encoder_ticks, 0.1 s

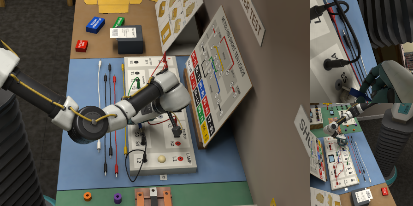R joints 13 52 72 95 -109 -151, 354 -451 57, 37 36 -86, -71 71 0, 0, tips 17 35 106, 19 56 108, 6 45 63, -11 43 56, -22 42 51. Torso joints 462. Base. Camera -517 -976 1131, 64 34 -69, 50 -87 3
2199,2645,2872,3129,806,333,0,17,35,106,19,56,108,6,45,63,-11,43,56,-22,42,51,462,0,0,2048

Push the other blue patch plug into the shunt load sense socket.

2197,2649,2862,3143,812,323,0,19,51,97,22,41,98,6,45,63,-11,43,55,-22,42,51,462,0,0,2048
